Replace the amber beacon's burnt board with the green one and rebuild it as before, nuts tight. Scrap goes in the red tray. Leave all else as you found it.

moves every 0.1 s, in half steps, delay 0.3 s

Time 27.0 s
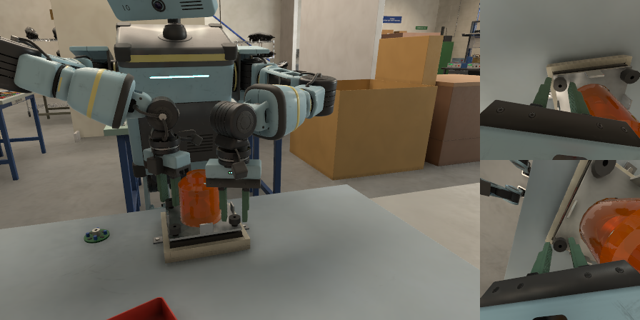C518 R456581424500600500581500441033e385499415 L497581403500600500400500507033e549522460

R500498500499616502500 L500498500500616500500
R500500500499616502500e504492501 L500500500498616499500e500488500
R500500500500614500500 L500500500498614499500
R500500500500614500500e499488502 L500500500500614500500
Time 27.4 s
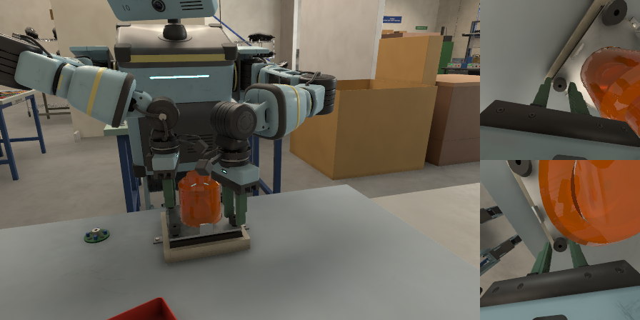C518 R456581424500600500509500400033e385498415 L497581403500600500440500580033e549521459

R500502500500614500500 L500502500500614500500
R500500500500614500500 L500500500500614500500
R500500500502614501500e504492501 L502500501500614500500
R500500500500614500500 L500498500500614500500
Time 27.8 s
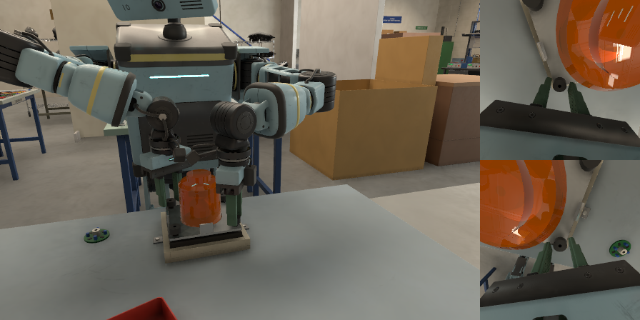C518 R456581424500600500423500436033e386497415 L497581403500600500532500595033e549519459

R500500500500614500500 L500500500498614499500
R500498500500614500500e501488503 L500500500498614499500
R500500500500604500500 L500500500501604498500
R500500500500588500467 L500500500501588498467
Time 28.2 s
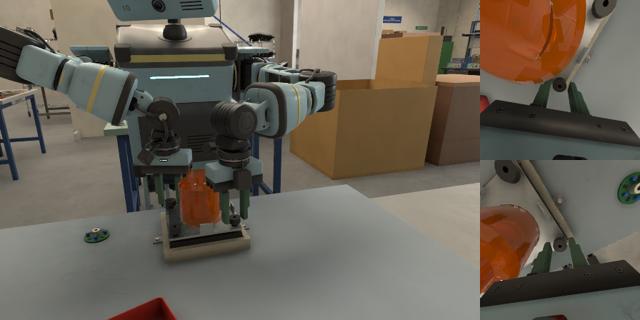C518 R456581424500600500401500516033e386495416 L497581403500600500592500538033e549519459

R500502500502558501500 L500502500500558500500
R500500500500526500500 L500500500500526500500
hold
R500500500500500500500
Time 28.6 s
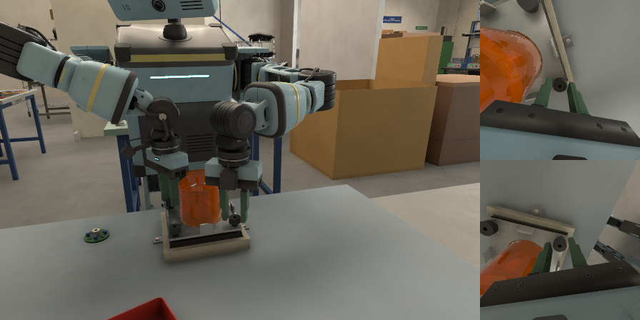C518 R456581424500600500431500573032e387494416 L497581403500600500597500474031e549519459

R500500500500480500500e504496501 L500500500500480500500
R500500500500450500500 L500500500500450500500
R500500500500420500500 L500500500500420500500
R500500500500398500500e494506498 L501500498500398500500
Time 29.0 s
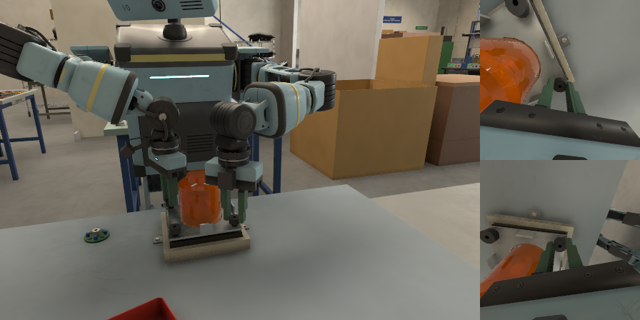C518 R456581424500600500439500579023e387494416 L497581403500600500593500464024e549519459

R500500500500388500500 L501500498500388500500
R500500500500386500500e496506499 L501500498499386502500
R500500500501386498500 L501500498499386502500
R500500500501386498500e496506499 L501500498500386500500e502496501
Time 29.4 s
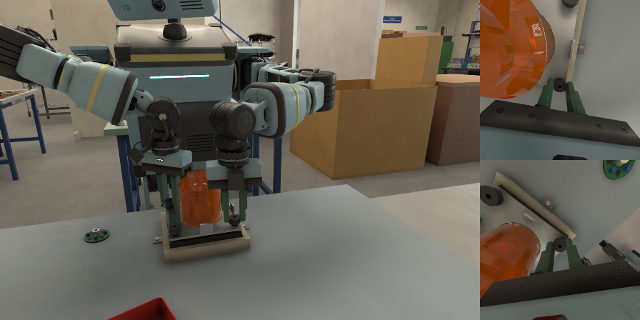C518 R456581424500600500404500528023e387494416 L497581403500600500596500526024e549519459

R500500500500386500500 L500500500500384500500
R500500500500384500500 L502500501500384500500
R500500500501386498500e498508499 L502500501500386500500
R500500500501384498500 L502500501500384500500
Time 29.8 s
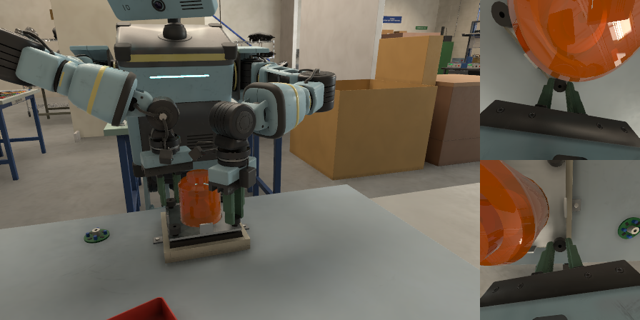C518 R456581424500600500416499446023e386496416 L497581403500600500544500590024e548519459

R500500500500386500500e498504499 L502500501500386500500
R500498500500386500500 L500500500500386500500
R500498500500386500500e498504499 L500500500500386500500
R500498500500384500500 L500500500500384500500
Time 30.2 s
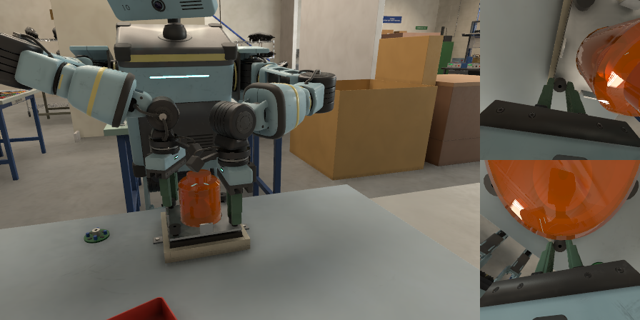C518 R456581424500600500485500401023e385498415 L497581403500600500461500592024e548520459

R500500500501386498500e498504499 L500500500500386500500
R500500500501386498500 L500500500499386502500
R500498500500386500500 L500500500499386502500
R500498500500384500500e500502500 L500500500502384501500
